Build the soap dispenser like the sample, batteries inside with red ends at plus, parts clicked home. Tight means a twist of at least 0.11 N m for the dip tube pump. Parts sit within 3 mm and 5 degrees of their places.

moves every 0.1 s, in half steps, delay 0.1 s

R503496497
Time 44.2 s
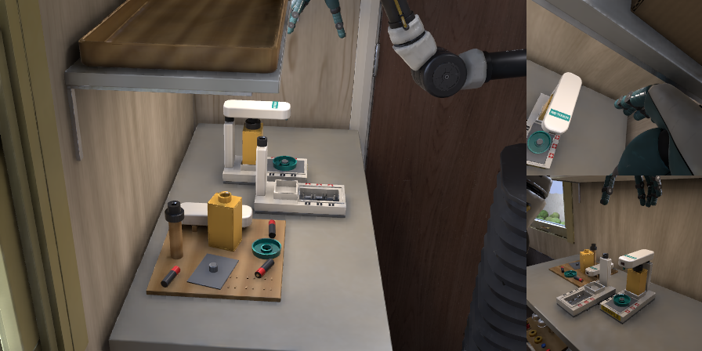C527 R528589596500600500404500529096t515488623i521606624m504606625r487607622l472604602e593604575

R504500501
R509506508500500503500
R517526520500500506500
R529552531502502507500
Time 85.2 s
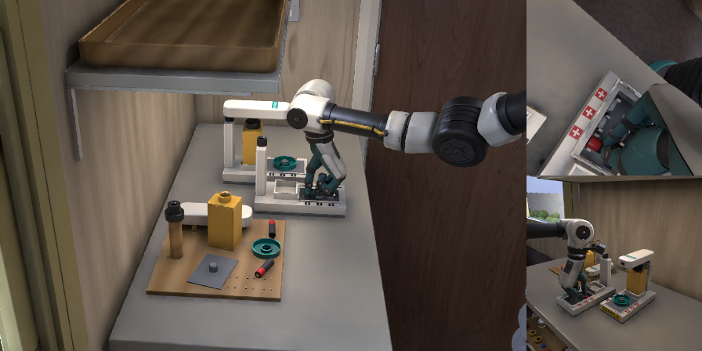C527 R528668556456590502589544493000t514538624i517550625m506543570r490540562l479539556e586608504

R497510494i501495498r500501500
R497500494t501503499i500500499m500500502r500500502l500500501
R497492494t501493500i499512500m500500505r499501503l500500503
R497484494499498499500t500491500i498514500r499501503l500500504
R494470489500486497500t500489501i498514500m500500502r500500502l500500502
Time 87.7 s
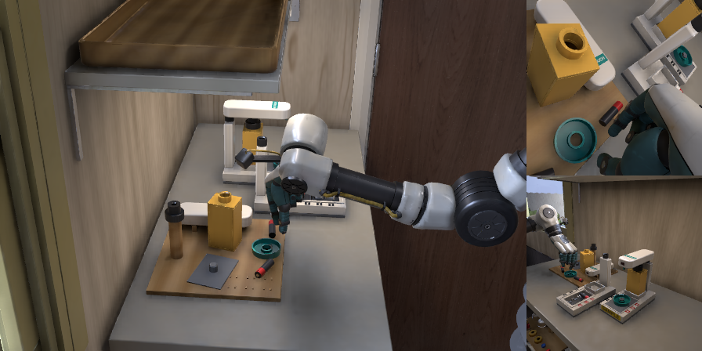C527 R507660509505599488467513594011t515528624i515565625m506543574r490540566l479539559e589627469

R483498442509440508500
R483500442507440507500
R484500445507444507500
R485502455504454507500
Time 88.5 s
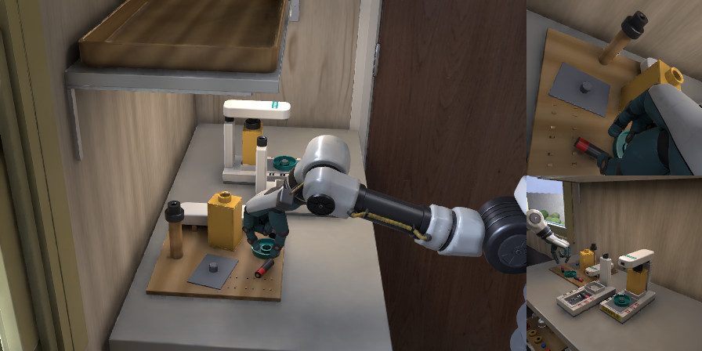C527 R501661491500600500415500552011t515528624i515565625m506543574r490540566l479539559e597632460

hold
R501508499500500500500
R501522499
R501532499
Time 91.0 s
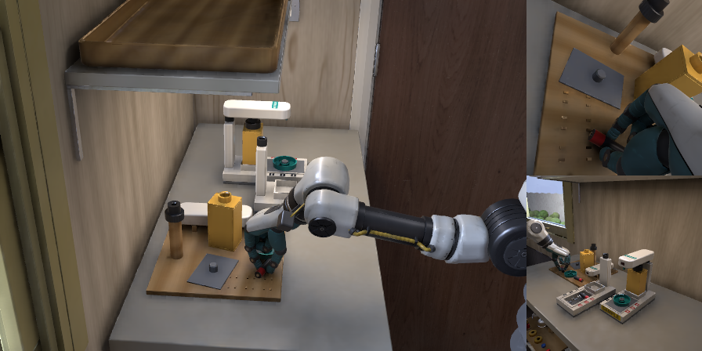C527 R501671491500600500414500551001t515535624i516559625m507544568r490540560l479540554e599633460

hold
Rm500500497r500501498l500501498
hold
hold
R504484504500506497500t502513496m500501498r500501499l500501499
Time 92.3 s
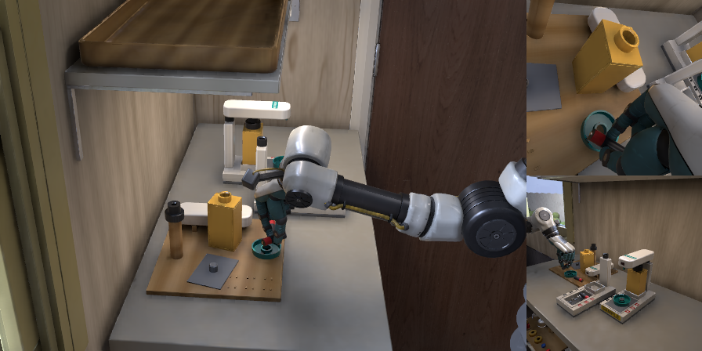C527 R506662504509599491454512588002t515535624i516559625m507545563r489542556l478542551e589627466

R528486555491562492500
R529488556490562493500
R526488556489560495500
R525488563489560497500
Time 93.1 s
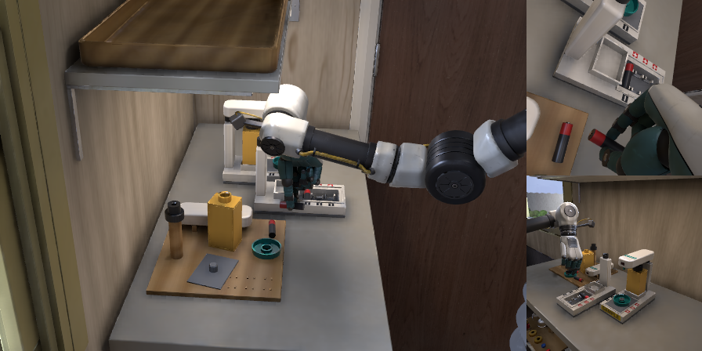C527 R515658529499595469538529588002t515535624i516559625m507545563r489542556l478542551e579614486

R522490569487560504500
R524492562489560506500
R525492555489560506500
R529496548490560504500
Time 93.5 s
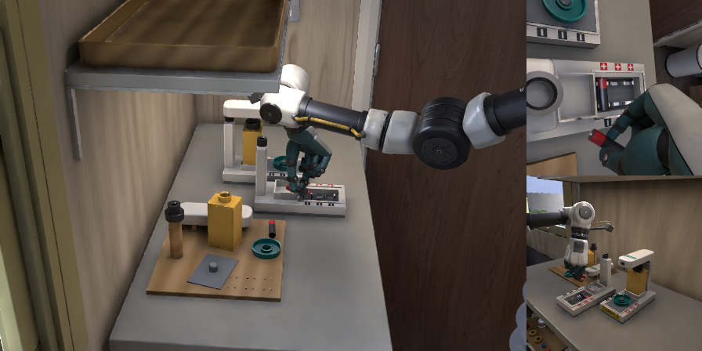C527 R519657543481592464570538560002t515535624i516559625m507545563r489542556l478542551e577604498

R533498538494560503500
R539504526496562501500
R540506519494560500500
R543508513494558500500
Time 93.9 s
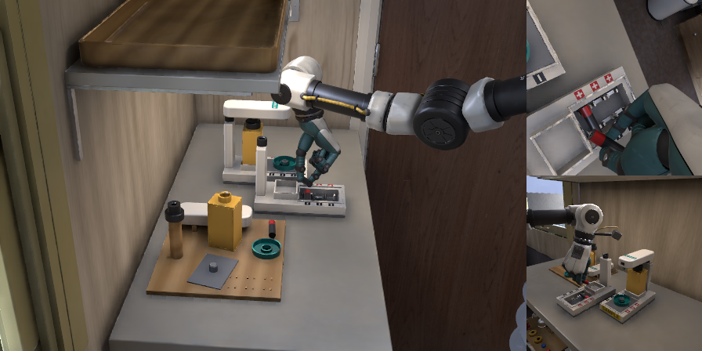C527 R524657552464589471588542522002t515535624i516559625m507545563r489542556l478542551e579600505

R541510506494552500500
R533510501496540501500
R521508498497526500500
R511504497
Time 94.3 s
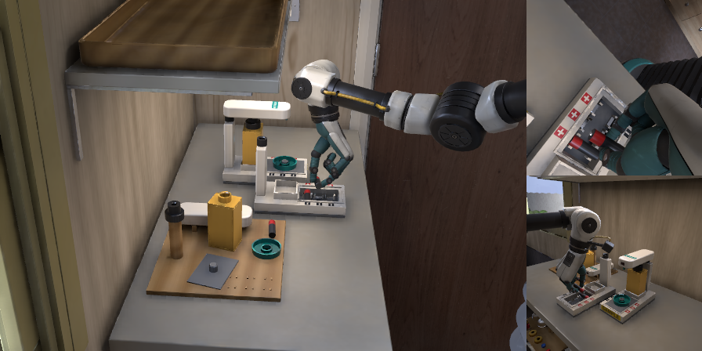C527 R531660555456588483590543487002t515535624i516559625m507545563r489542556l478542551e589604511

hold
R503496497500500500500
hold
R503494497
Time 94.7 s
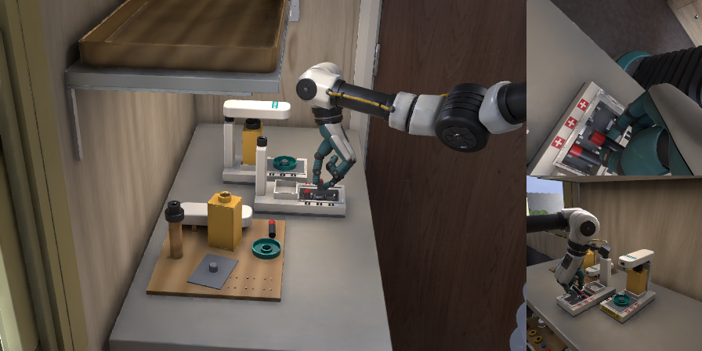C527 R532661555455588485589542482002t515535624i516559625m507545563r489542556l478542551e590604512

R501498496499500501500
R500504497496500501500
R500512497
R501516496
R503512497
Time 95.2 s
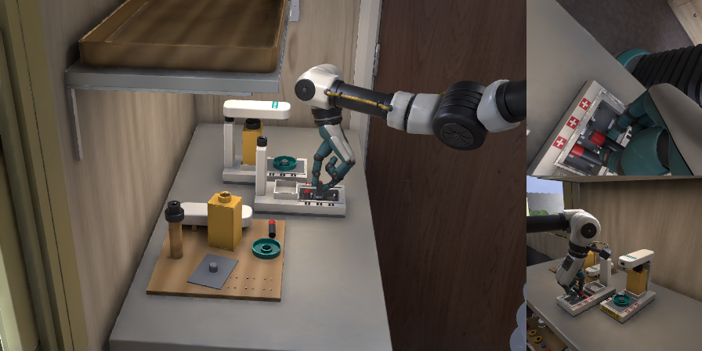C527 R532663555455588483589542481002t515535624i516559625m507545563r489542556l478542551e589603511

R503504503503500500500
R503500503510500498500
R504504496521500498500
R504508490525500500500t501507498i501494498
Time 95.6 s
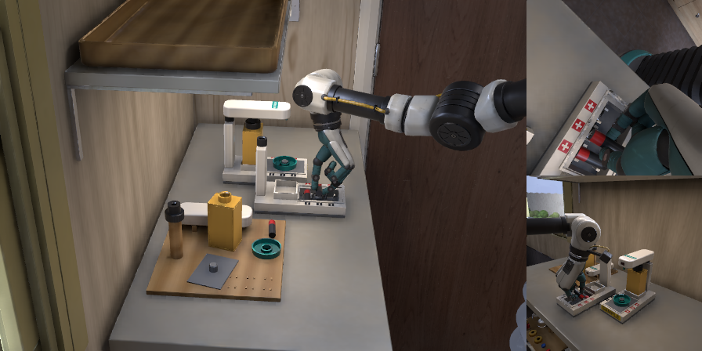C527 R532666556456589487589542484002t515535624i516559625m507545563r489542556l478542551e590606510

R504508490523500500500t500501500i500499500
R501504493516500498500t500498500i500502500
R501500496508500500500
R503490497
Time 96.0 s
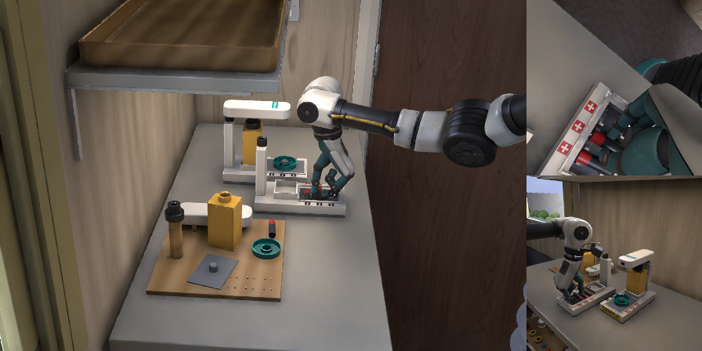C527 R532668555456590499589543489004t515534624i516561625m507545563r489542556l478542551e593610508

R507478498
R508474497t500504501i500497501m499499512r501498510l501497509
R508482497
R507490496t500505500i500496500r500499508
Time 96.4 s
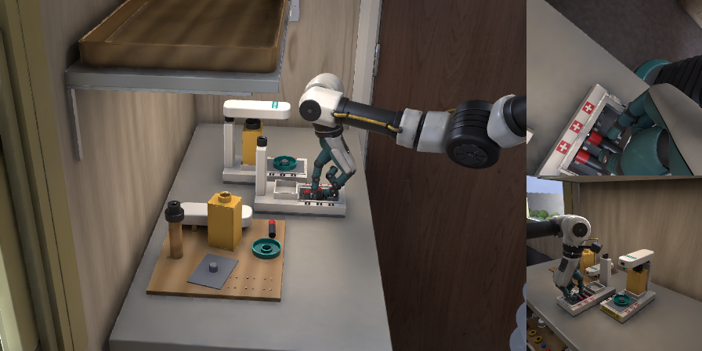C527 R533665555456590500589544490002t515535625i516561626m506543569r490540561l479539556e596611509

Rt500506500i501494500l500500502
R503498497t500506500i501494500
R501502499i501494500
R501506499t500504499i500496499
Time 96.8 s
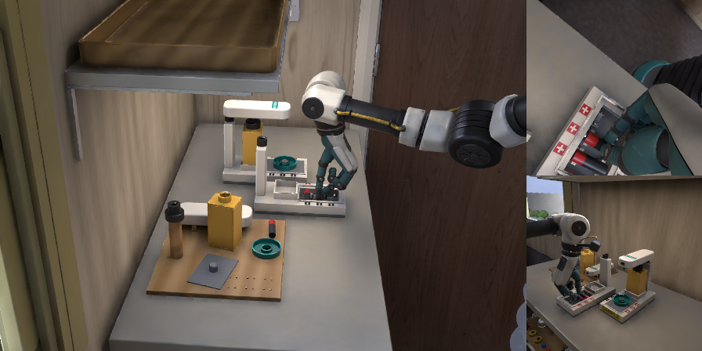C527 R533664555456590500589544490000t515541625i516555626m506544575r490540566l478539560e596611509

R501510496t501510496i502490496m500500498r500500498l500501498
R501512496i501491497m501500497r500500497l501500497
R501514496t501513495i502487495l501500497
R501518496t501509497i501491497m500500497r500500497l501501497
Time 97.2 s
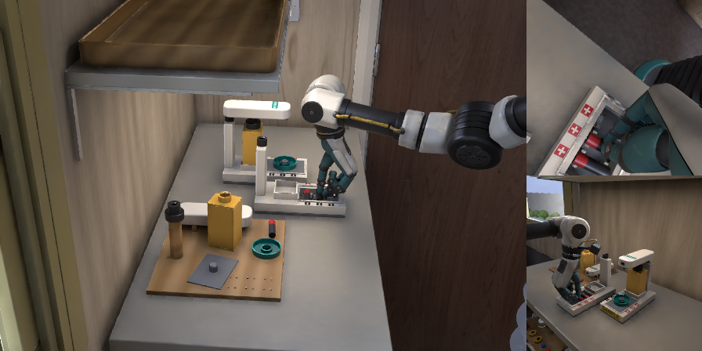C527 R533667555456590500589544490000t515542624i517553626m506544572r490540564l479539558e595611508

R501522496m500500497r500500497l500500498
R500518497i501492497m500500497r500501498l500501498
hold
R499518496
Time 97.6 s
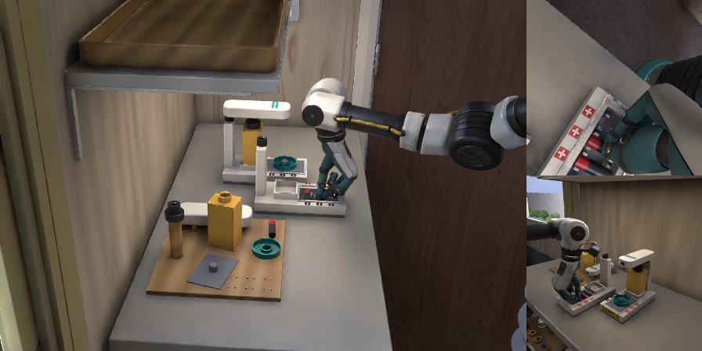C527 R534668555455589500589545490000t514542624i516552625m506544569r490541561l479540555e595611508

hold
hold
R500506494t502508498i501494498l500500501
R500496494t501502499i500499499m500500502r500500502l500500502
R499486496t501491500i499510500m500500505r500498503l500499504
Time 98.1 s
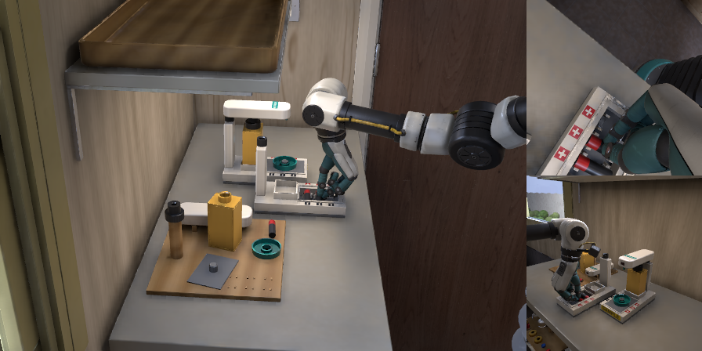C527 R534668555455589500589545490000t514541625i516552625m507544568r490541561l478540555e596612508

R497478494500496497500t501487500i499512500m500500505r500498503l501498503
R491468492499478496500i499510500r500499503l501499503
R486462486498456493500
R483470483497444492500
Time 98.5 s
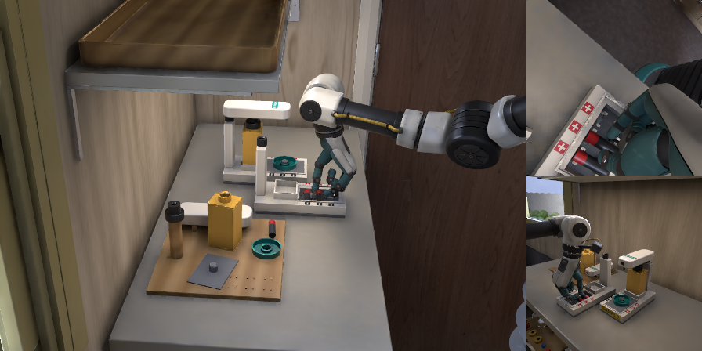C527 R532665555457590496590543495007t515531625i516563625m507544574r490539564l479539559e594611508

R480480483498440490500r500501501
R478488482500440489500
R478490482501440490500
R480492481501440490500
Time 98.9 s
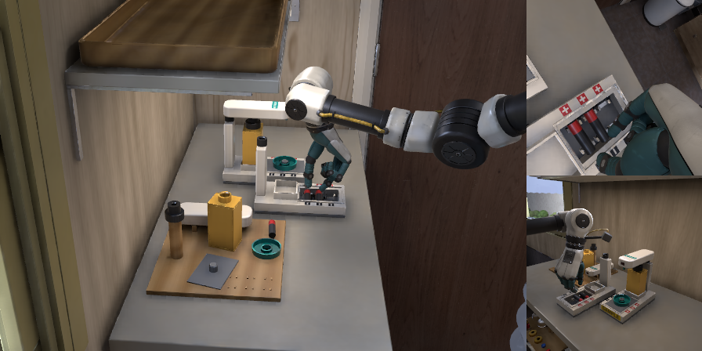C527 R528661551471593478586536537010t516529625i515564625m507544574r490540566l479539560e585609502

R480492478504440490500
R481490476504440490500
R483490475506440491500
R481492473506440491500
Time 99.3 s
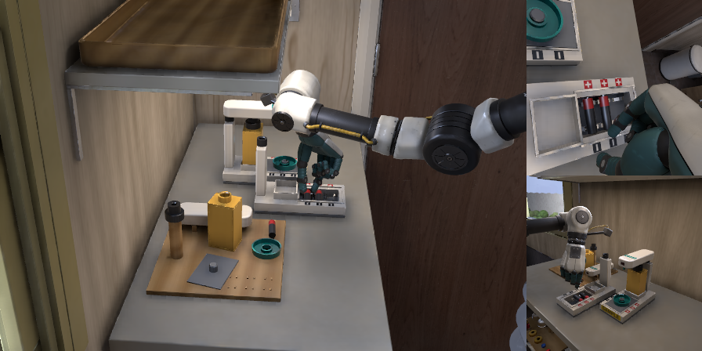C527 R524659546489595471564529571010t516529625i515564625m507544574r490540566l479539560e581610497

R483494472508440491500
R483492472510440493500
R483492472508440494500
R483494472508440494500
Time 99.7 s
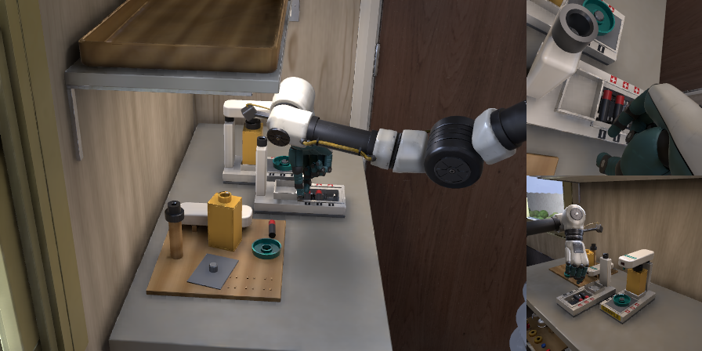C527 R521659541507597475529522593010t516529625i515564625m507544574r490540566l479539560e582614491

R484494471510440496500
R484496471511440497500
R484496471511442497500
R483496472511442497500
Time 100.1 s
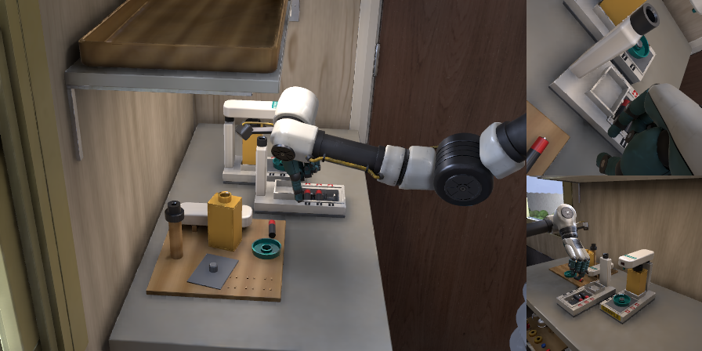C527 R517658536518598488488514598010t516529625i515564625m507544574r490540566l479539560e586620486

R484498471511440500500
R485498472510440501500
R485498472511440503500
R484498473510440504500
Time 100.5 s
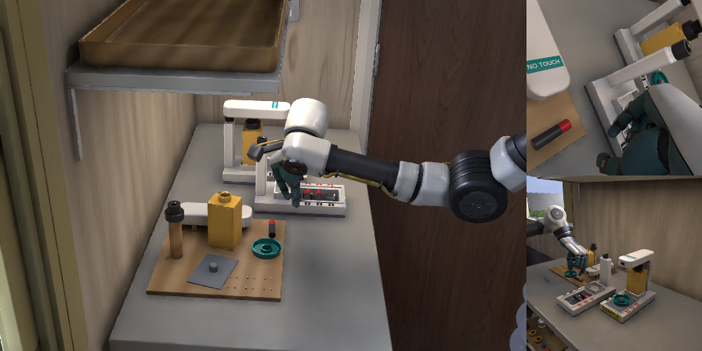C527 R514658532521598502452508587010t516529625i515564625m507544574r490540566l479539560e591624483

R485500472510440504500
R487500473509440506500
R487500473509440508500
R487500476509442508500
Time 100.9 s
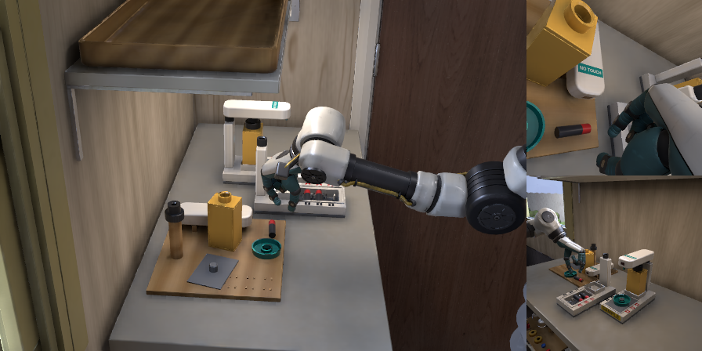C527 R510659527514597517419501559010t516529625i515564625m507544574r490540566l479539560e598629482

R488502475507442507500
R488502475506444508500
R490502479504448510500
R493506485502462507500
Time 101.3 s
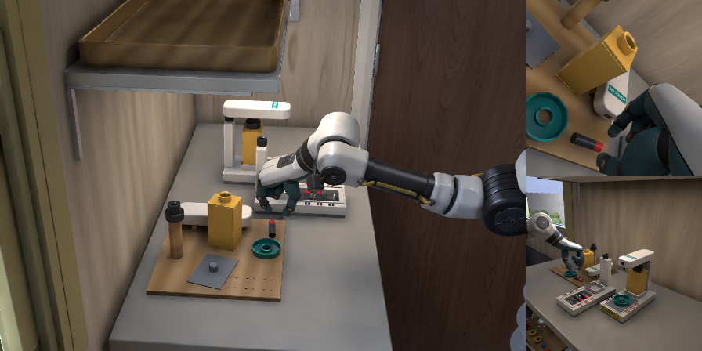C527 R506660522497596526402493516010t516529625i515564625m507544574r490540566l479539560e607631486

R496506490501476504500
R498502493500488503500
R500498497
hold
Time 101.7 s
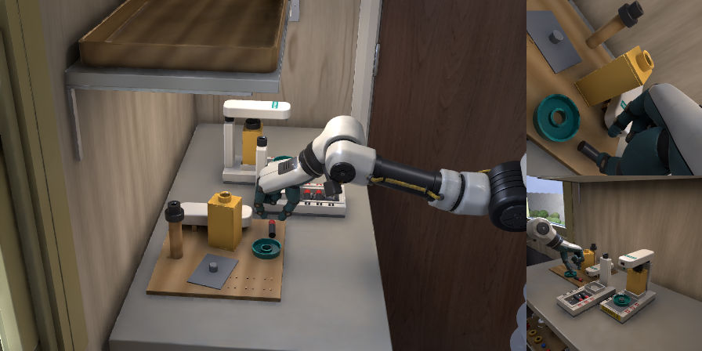C527 R505661520490596526401489500010t516529625i515564625m507544574r490540566l479539560e609631488

hold
hold
R501508499
R501522499
R503532497
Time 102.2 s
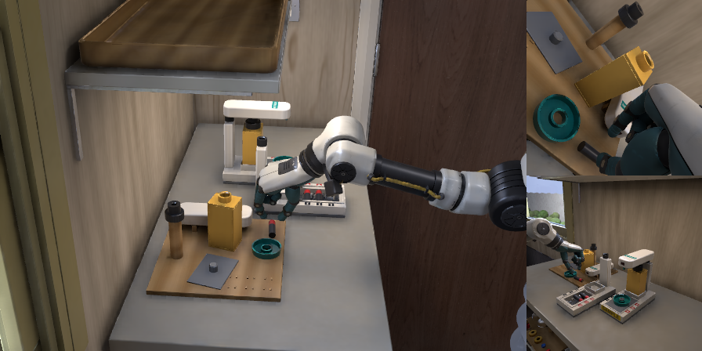C527 R505663521490596526401490500010t516529625i515564625m507544574r490540566l479539560e609631488

R503534497
R501528499
R501518499
R500506497
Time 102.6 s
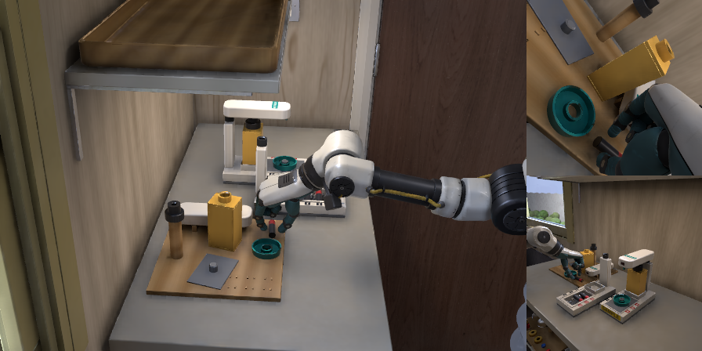C527 R505670521490596526401490500010t516529625i515564625m507544574r490540566l479539560e610632486

hold
hold
Rt500506500i500496500
hold
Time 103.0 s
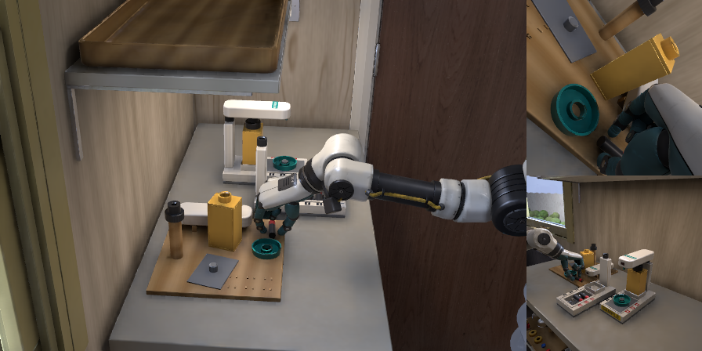C527 R505670520490596526401490500009t515529625i515564625m507544574r490540566l479539560e610632486

Rt500506500i500495500
R501498499t500505500i500495500
Rt501505500i501495500
Rt501504499i501496499
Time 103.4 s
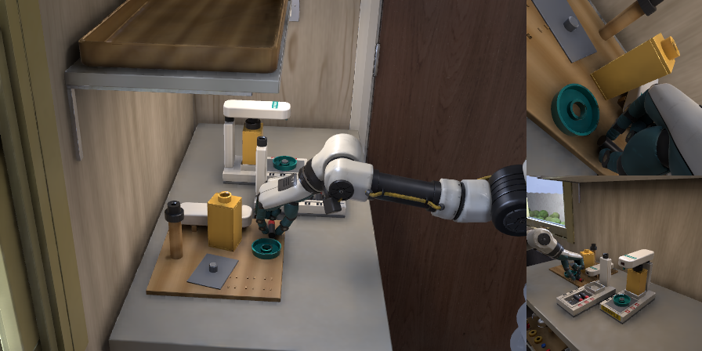C527 R505670520490596526401489500002t514535625i515560626m507544574r490540566l479539560e610632486

Rt502509496i502491496m500500498r500500498l500500498
Rt502514494i502486494m500500497r500500497l500500497
Rm500500497r500500497l501500497
Rm500500497r500500497l501500497
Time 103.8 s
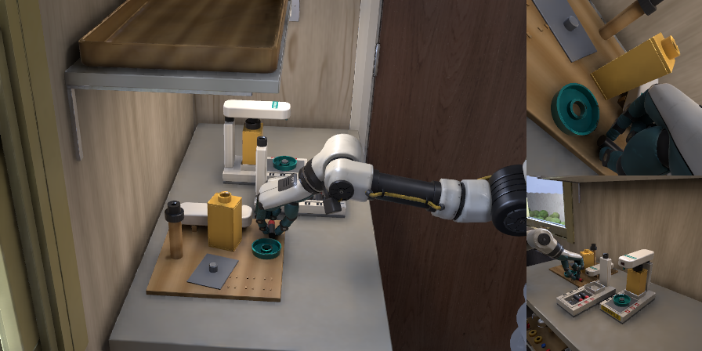C527 R505670521490596526401489500001t515536624i516559625m507544571r490540563l479539557e610632486

Rm500500497r500500497
Rm500500497r500500497l500500498
Rm500500497r500500497l500500498
hold
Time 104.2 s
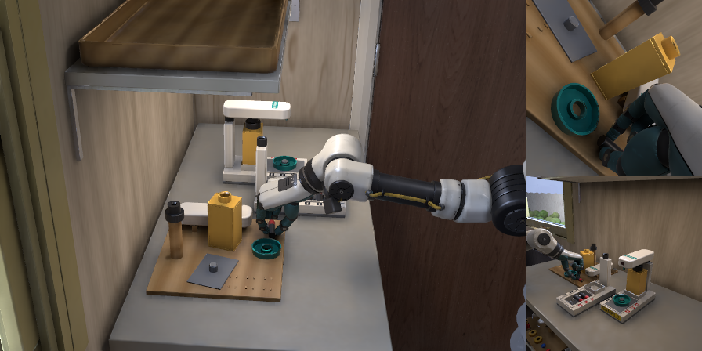C527 R505670521490596526401489500001t515536624i516559625m507544568r490540560l479539555e610632486

Rm500500497r500501497l500501498
hold
Rm500500497l500501498
hold
R503490500501500499500m500501498r499501499l500501499
R507476504
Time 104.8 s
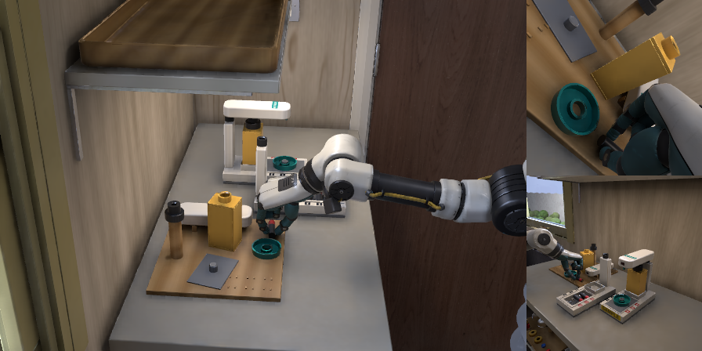C527 R505670521490596526401490500001t515536624i516559625m507545563r490541557l479541551e610632486

R522464518504502496500
R544460537507506490500r500502499
R560464553510508487500
R569470561512508484500
